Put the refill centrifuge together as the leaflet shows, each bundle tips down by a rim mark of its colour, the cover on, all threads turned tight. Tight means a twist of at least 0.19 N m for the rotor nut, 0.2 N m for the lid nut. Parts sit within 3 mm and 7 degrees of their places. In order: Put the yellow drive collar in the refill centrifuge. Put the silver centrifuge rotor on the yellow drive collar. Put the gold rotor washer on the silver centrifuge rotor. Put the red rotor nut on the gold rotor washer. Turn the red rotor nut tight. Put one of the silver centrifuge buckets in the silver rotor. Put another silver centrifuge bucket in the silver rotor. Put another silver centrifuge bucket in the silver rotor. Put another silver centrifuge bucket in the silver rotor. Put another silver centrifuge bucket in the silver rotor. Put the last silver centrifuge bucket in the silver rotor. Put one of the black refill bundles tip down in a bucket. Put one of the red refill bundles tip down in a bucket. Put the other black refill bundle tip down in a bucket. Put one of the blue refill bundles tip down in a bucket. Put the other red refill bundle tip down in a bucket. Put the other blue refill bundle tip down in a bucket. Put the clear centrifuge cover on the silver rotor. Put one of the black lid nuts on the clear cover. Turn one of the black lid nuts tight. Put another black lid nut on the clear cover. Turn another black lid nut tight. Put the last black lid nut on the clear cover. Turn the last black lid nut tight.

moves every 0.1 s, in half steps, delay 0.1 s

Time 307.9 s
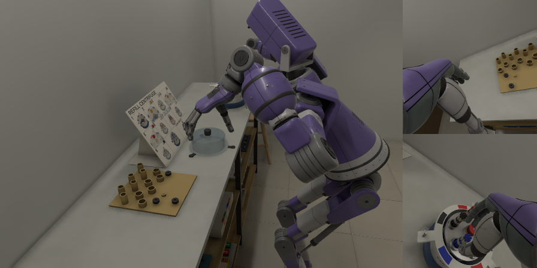C527 R537633706499600505406497535044t514517624i524576625m506576625r490541566e616601651 L496597450500600500599500512096t515512623i521394624m504394625r487393622e554597406

R467498409499486498500
R466508404497486500500
R464512403497484500500
R466514404497484500500
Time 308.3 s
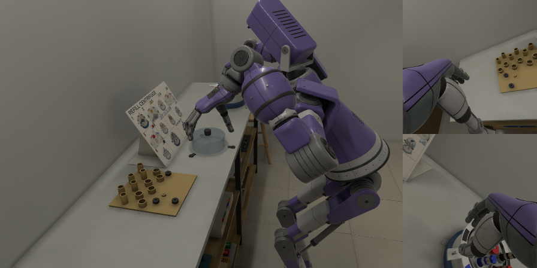C527 R530633686499600504403498525044t514517624i524576625m506576625r490541566e619604650 L496597450500600500599500512096t515512623i521394624m504394625r487393622e554597406

R465514407497484500500
R466514404497484500500
R464512403497484500500
R465512407497486500500
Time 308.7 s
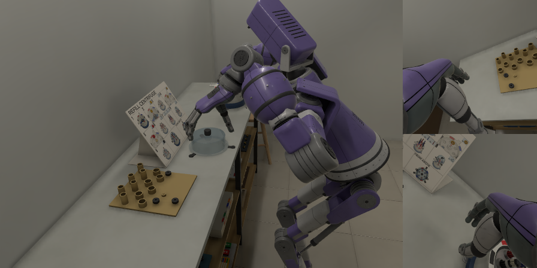C527 R522636665499600503401499513044t515517624i524576625m506576625r490541566e619605650 L496597450500600500599500512096t515512623i521394624m504394625r487393622e554597406

R466514404497486500500
R466512404500484500500
R464512405498484501500
R464512405497486500500e458462509
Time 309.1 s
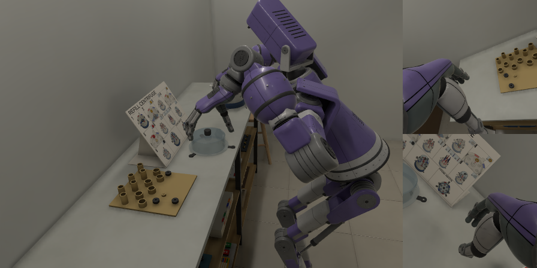C527 R515638644499600503400499502044t515517624i524576625m506576625r490541566e614599652 L496597450500600500599500512096t515512623i521394624m504394625r487393622e554597406

R467512406497486500500
R466514404497484500500
R464512403498484501500
R464512405500486500500
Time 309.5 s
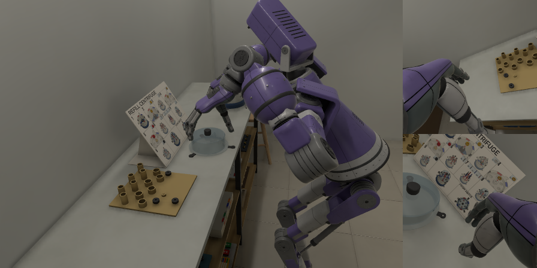C527 R508641626500600501400500492044t515517624i524576625m506576625r490541566e603590652 L496597450500600500599500512096t515512623i521394624m504394625r487393622e554597406

R466512404497484500500
R466512404497484500500e418466482
R465512407497486500500e417474477
R465512407498486501500e415478472
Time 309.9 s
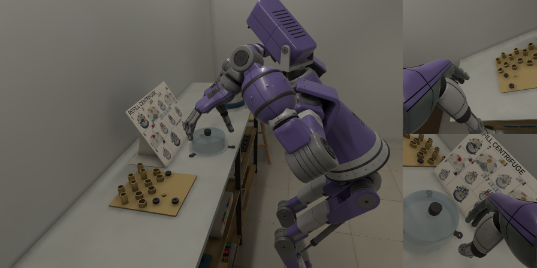C527 R500644604500600501402500481044t515517624i524576625m506576625r490541566e586580649 L496597450500600500599500512096t515512623i521394624m504394625r487393622e554597406

R468514410498486501500
R471518420497488500500
R479526442498490501500
R489530470498494501500
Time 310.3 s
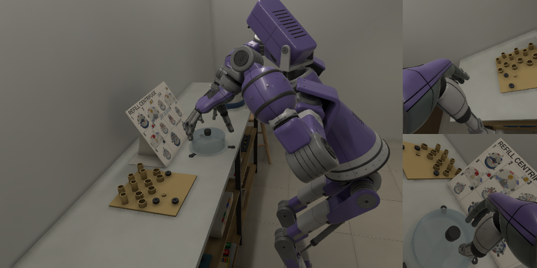C527 R492648583501600500405501470044t515517624i524576625m506576625r490541566e567575642 L496597450500600500599500512096t515512623i521394624m504394625r487393622e554597406

R497520490
R499506498500500500500
hold
hold
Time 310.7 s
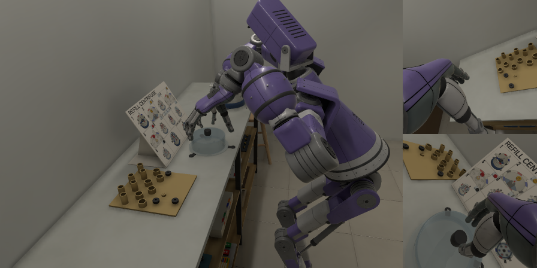C527 R492651581501600500405500468044t515517624i524576625m506576625r490541566e563577640 L496597450500600500599500512096t515512623i521394624m504394625r487393622e554597406

R499518498
R500538497501500502500
R500544497
R500538500
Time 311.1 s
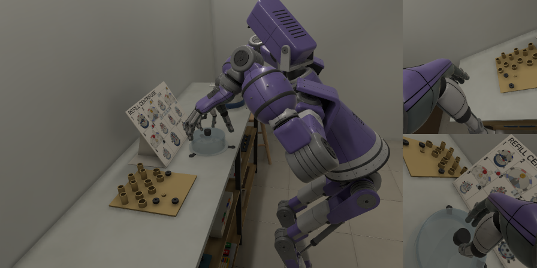C527 R491656580500600500405500468044t515517624i524576625m506576625r490541566e561578640 L496597450500600500599500512096t515512623i521394624m504394625r487393622e554597406

R500522500
R500508500
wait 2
Rt500506500i500495500m500495500
hold
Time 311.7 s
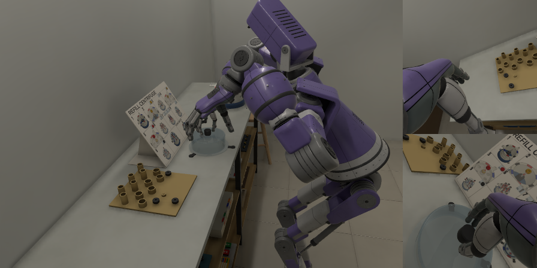C527 R491660580500600500405500468044t515517624i524576625m506576625r490541566e560581640 L496597450500600500599500512096t515512623i521394624m504394625r487393622e554597406

Ri500495500m500495500
Rt500505500i500495500m500495500
Rt501500500i500495500m500495500
Ri500495500m500495500
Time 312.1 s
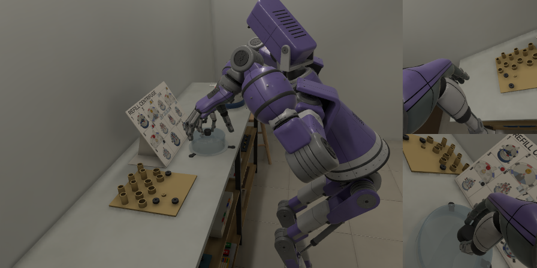C527 R491660580500600500405500468032t515523625i524570625m506570625r490541566e560581640 L496597450500600500599500512096t515512623i521394624m504394625r487393622e554597406

R500500500i500494500m500495500
Rt500506499i499498499m500498499
Rt501516497i499495498m500496498r500500498
Rt502524493i498492497m499493496r500500497
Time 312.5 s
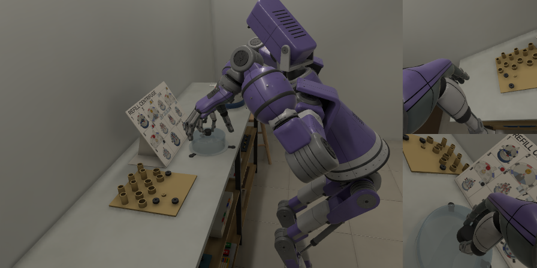C527 R491660580500600500405500468029t515522625i524566626m506566625r490541566e560581640 L496597450500600500599500512096t515512623i521394624m504394625r487393622e554597406

Rt502524493i498489497m499491496
Ri498488497m499489496r500500497
Rr500500497
hold
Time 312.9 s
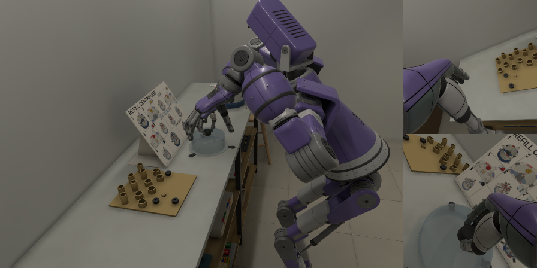C527 R492660580500600500405500468026t514525624i523567625m506566625r490541562e560582640 L496597450500600500599500512096t515512623i521394624m504394625r487393622e554597406

Rr500500497
R502486506500502500500
R506462521500506500500
R511446542500510500500m500490496r500501498
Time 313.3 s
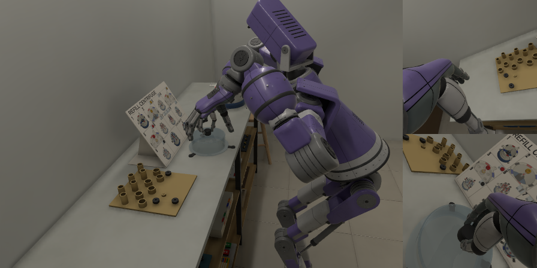C527 R492660581500600500405500469026t514525624i523567625m505566625r490541559e561581641 L496597450500600500599500512096t515512623i521394624m504394625r487393622e554597406

R519444567500514500500e570486528
R523448585500518500500e585498534
R526454592500520500500r500501499
R528458594500522500500
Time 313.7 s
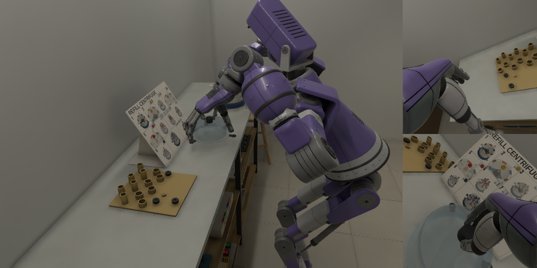C527 R495648594499600500402499479026t514525624i523567625m506566625r490542557e575578646 L496597450500600500599500512096t515512623i521394624m504394625r487393622e554597406

R525458593502522499500
R525458593502520499500
R526456595500522500500
R526458592502522499500
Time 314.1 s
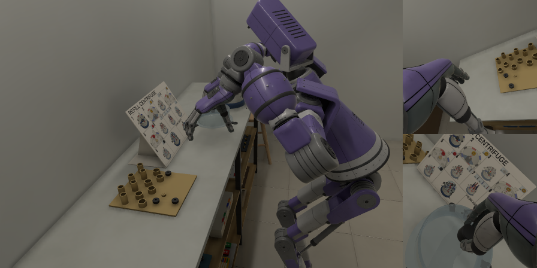C527 R501639615499600500400499495026t514525624i523567625m506566625r490543556e592581651 L496597450500600500599500512096t515512623i521394624m504394625r487393622e554597406

R524456596502522499500
R523458592502520499500
R525458593500520500500
R523458592500520500500
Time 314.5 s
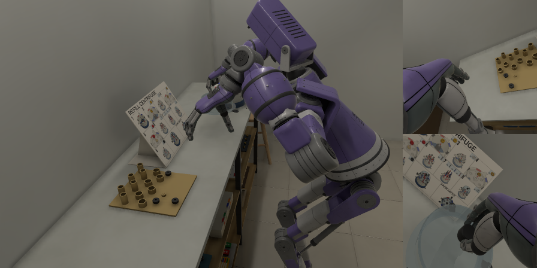C527 R507630636500600500401500511026t515525624i523567625m506566625r490543556e604587652 L496597450500600500599500512096t515512623i521394624m504394625r487393622e554597406

R526456595502522499500
R525456593502522499500
R525458593502522499500
R526458595502522499500
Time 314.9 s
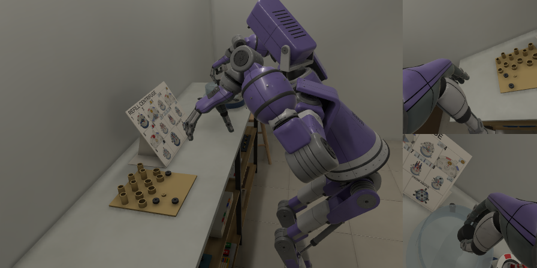C527 R512623654500600499403500525026t515525624i523567625m506566625r490543556e609591652 L496597450500600500599500512096t515512623i521394624m504394625r487393622e554597406

R526460595502522499500
R526468598502522499500
R525478601503522500500
R525488601503524500500e488496502
